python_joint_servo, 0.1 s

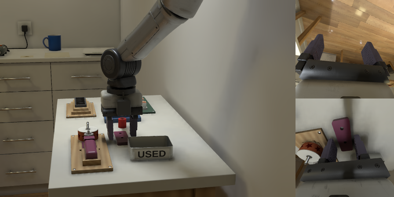R joints 20 68 -64 90 63 -51 -147, 345 -492 22, 0 0 -100, -14 -99 0, 44. L joints 36 -3 -51 92 28 -115 59, 443 -67 212, 0 0 -100, 0 100 0, 94. Torso joints 583. Camera -576 -236 344, 92 -32 -24, -33 -94 1
right.servo_j([0.357, 1.185, -1.112, 1.565, 1.107, -0.894, -2.564])
right.gripper.move(0.044)
left.servo_j([0.627, -0.060, -0.895, 1.600, 0.493, -2.013, 1.034])
left.gripper.move(0.094)
torso.move(0.583)

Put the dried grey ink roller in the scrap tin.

right.servo_j([0.361, 1.236, -1.100, 1.638, 1.110, -0.910, -2.536])
right.gripper.move(0.040)
